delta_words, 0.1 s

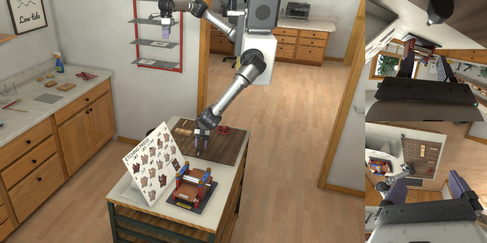R -95 496 1935, 0 100 0, 5 0 100, 94. L 123 1098 1578, -9 60 -79, 99 10 -4, 49. Base. Camera 1195, 0 50 86, 100 -1 0

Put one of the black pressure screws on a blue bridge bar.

R right 0 L down 4 away 23 tipnear 5 cw 7 tipright 2 B500500500
